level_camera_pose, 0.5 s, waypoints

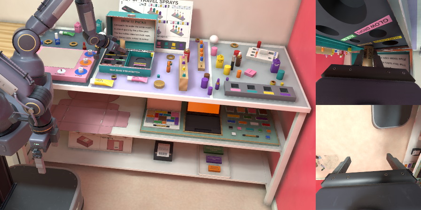R -317 821 784, 0 100 0, 8 0 100, 110. L -153 899 1668, 64 57 52, -64 1 77, 27. Base. Camera 1749, 3 61 80, 100 -5 0
R421705446500600500508500600110 L462725667564557552436501577027 B500500500

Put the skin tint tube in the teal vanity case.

L462726667563557552436501577042
